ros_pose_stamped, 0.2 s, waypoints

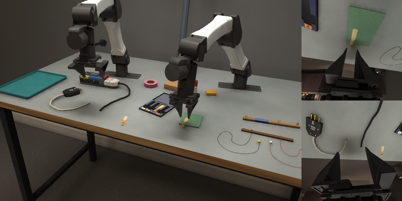R 398 -299 977, 2 0 -100, -8 100 0, 75. L 478 86 894, 20 -3 -98, 15 99 0, 27. Camera 1347 162 1391, -87 -20 -45, -23 97 1
right_pose: {position: {x: 0.3984, y: -0.2986, z: 0.9768}, orientation: {x: -0.042, y: 0.999, z: -0.002, w: 0.010}}
right_gripper: {position: 0.0750}
left_pose: {position: {x: 0.4779, y: 0.0861, z: 0.8944}, orientation: {x: 0.075, y: 0.992, z: -0.009, w: 0.103}}
left_gripper: {position: 0.0273}

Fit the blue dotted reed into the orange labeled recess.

left_pose: {position: {x: 0.4830, y: 0.0833, z: 0.8864}, orientation: {x: 0.069, y: 0.991, z: -0.008, w: 0.112}}
